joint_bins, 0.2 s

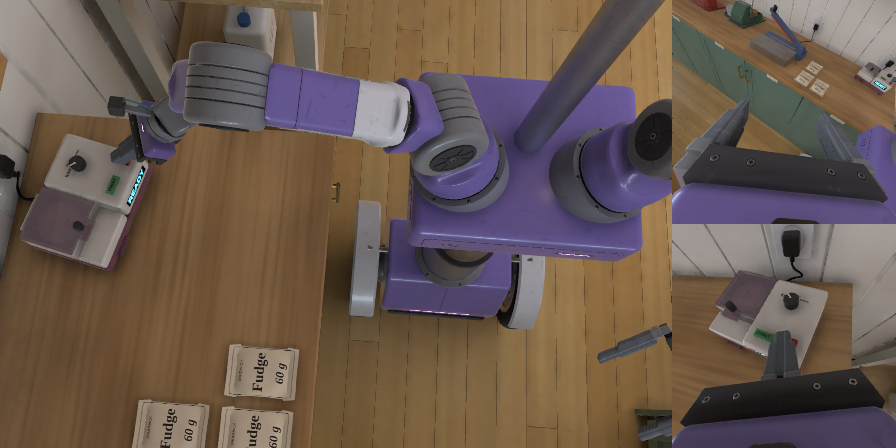R joints 70 34 -36 116 138 48 34, 28 -709 124, 25 -72 -65, -95 -33 0, 0. L joints 1 2 -10 138 70 42 48, 380 86 341, 41 -77 -49, -88 -48 2, 94. Torso joints 382. Camera 419 -299 1201, -27 -1 -96, -8 100 1

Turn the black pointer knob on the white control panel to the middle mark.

134 127 129 119 108 133 135 109 128 128 128 128 128 127 128 255 128
